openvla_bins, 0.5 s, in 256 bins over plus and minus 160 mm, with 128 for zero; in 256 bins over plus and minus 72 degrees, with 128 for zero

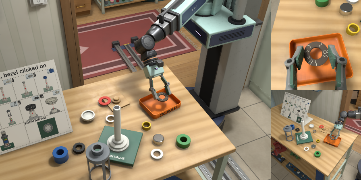R 114 18 1423, 33 94 -6, -90 29 -34, 52. Camera 1021, 1 -75 -66

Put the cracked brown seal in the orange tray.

123 133 135 128 129 129 121
